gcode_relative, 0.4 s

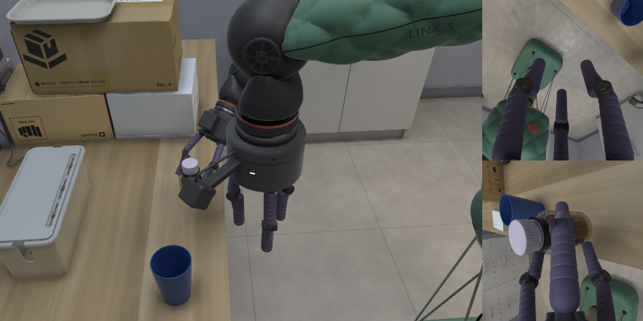R 759 -196 116, 48 60 -64, 47 -79 -38, 59. L 659 122 324, 0 0 -100, 90 -43 0, 48. Camera 710 480 733, -5 -76 -65, -100 7 0

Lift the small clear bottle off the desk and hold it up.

T1 G91 G1 X-28.6 Y104.6 Z19.2 A-0.2 B0.0 C4.9 S50.1
T2 G91 G1 X13.4 Y-0.5 Z-16.9 A0.4 B0.4 C-20.3 S47.9
